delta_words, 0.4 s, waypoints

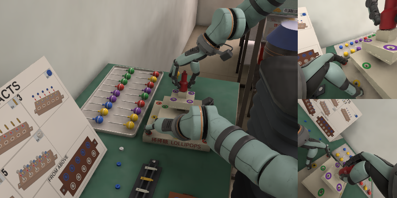R 109 447 780, 1 100 -1, -99 1 15, 16, tips 13 26 104, 20 55 105, 5 56 105. L 62 564 706, 13 84 53, 96 3 -28, 81, tips 15 7 103, 20 -88 105, 6 -90 105. Base. Camera 1398, 1 54 84, 100 -2 0

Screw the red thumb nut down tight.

R up 1 tipaway 1 cw 15 close 15t501513496i499494498m500492498 L down 3 near 2 tipaway 0t494497500i500500500m498502500 B500500500
